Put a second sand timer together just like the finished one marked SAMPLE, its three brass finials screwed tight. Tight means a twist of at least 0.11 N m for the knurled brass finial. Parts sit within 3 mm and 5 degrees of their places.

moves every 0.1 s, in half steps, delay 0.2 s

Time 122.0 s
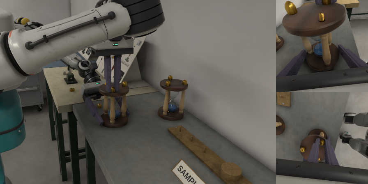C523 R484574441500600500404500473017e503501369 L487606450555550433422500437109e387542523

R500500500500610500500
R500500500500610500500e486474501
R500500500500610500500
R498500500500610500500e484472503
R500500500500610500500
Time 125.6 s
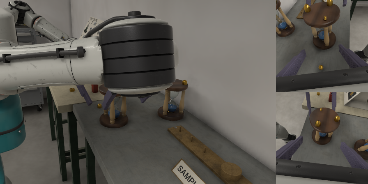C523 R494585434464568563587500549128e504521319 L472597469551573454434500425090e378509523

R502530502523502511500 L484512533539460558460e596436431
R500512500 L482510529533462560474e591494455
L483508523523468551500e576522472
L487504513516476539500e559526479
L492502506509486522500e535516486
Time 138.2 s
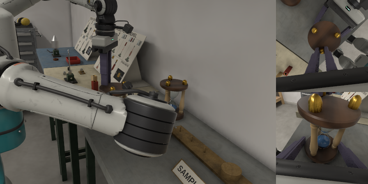C523 R483606454458550575587501549109e508543334 L477574457500600500456500410017e415495498

L500500502500618500500e503522510
L500500502500618502500
L500500500500618502500
L500500500500618500500
L500500500500618500500e504518506
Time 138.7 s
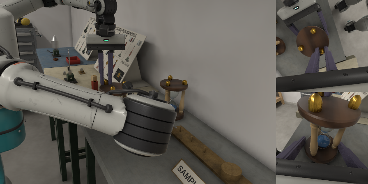C523 R483606454457550575587501549109e508544334 L477574457500600500400500499017e416502501

L500500502500618502500
L500500500500618502500
L500500500500618500500
L500500500500618500500e502512502
R500500498500500498500 L502500500500610500510
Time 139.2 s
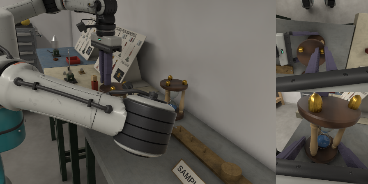C523 R483606454457550575587501549109e508544334 L477574457500600500455500589017e417508503

L502500500502570500500
R498500500 L500500500502526500500
R498500500
hold
L500500500
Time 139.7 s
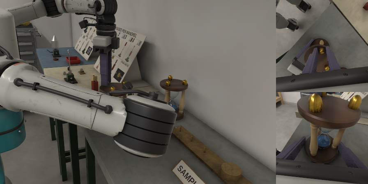C523 R484606454458550576587500548109e508544334 L477574457500600500519500598027e418510503

hold
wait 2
L500500500500452500500
L500500500500402500500
L500498500500382500500
L500500500500382500500e494478496
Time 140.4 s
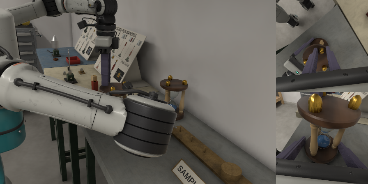C523 R484606454458550576587500549109e508544334 L477574457500600500483500598027e418509503

L500500500500382498500
L498500498500382498500
L498500500500382500500
L500500500500382500500e494476492
L500498500500382500500
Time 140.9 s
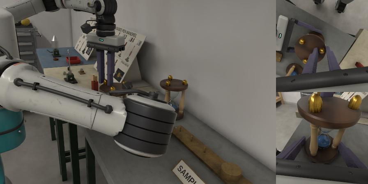C523 R483606454458550576587501549109e508544334 L477574457500600500404500528027e417504502

L500498500500382500500
L500500500500382498500e494474492
L500500500500382498500
L498500500500382500500
L500500500500382500500e495472484
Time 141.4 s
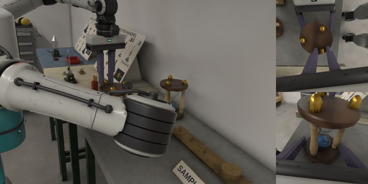C523 R483606454458550575587500549109e508543334 L477574457500600500433500426027e415497499

L500500500500382500500
L500498500500382500500
L500500500500382498500
L500500500502382498500e493466476
L498500500500382500500
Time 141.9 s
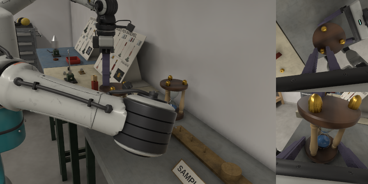C523 R483606454458550575587501549109e508544334 L477574457500600500538500407027e414489495

L500498500500382500500
L500500500500382500500
L500500498500382500500e496468462
L500500500500382500500
L500498500500390500473
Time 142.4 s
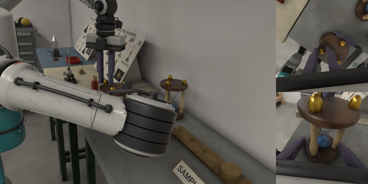C523 R483606454458550575587501549109e508544334 L477574457500600500600500493027e413481486

L500500500500432500500
L500500500500476500500
hold
hold
hold
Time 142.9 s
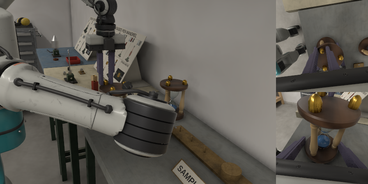C523 R483606454458550576587501549109e508544334 L477574457500600500589500545017e412477481

L500500500500508500500
L500500500500550500500
L500500500500594500500
L500500500500614500500
L500500500500618500500
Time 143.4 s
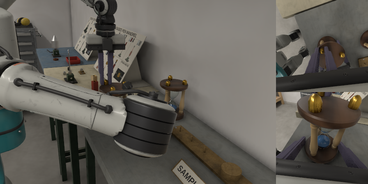C523 R483606454458550575587501549109e508544334 L477574457500600500600500510017e412480485

L500500500500618500500
L500500500500618500500e505528526
L500500500500618502500
L500500500500618502500
L500500502500618502500
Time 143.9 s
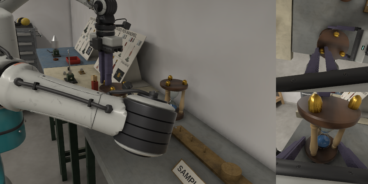C523 R483606454458550575587501549109e508544334 L477574457500600500552500415017e414488493

L500500502500618500500e503524518
L498500500500618500500
L500500500500618500500
L500500502500618502500
L500500502500616502500e505524510
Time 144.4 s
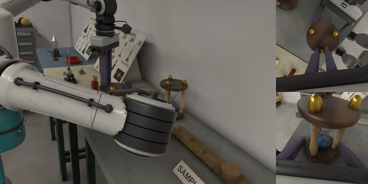C523 R483606454458550576587500548109e508543334 L477574457501600500446501416017e415496499

L500500502500616502500
L500500500500618500500
L500500502500618500500
L500500502500618502500e504518506
L500500500500618502500
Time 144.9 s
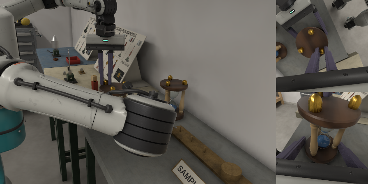C523 R483606454458550576588501548109e508544334 L477574457501600500401501510017e416503502

L500500500500618502500
L500500500500618500500
L502500502500618500500e504514502
L502500500500618500500
L502500500500610500510
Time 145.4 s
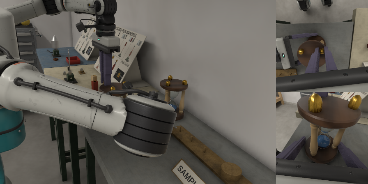C523 R483606454458550576588501548109e508544334 L477574457500600500466500594017e417508503

L502500500500570500500
L502500500500526500500
hold
hold
hold
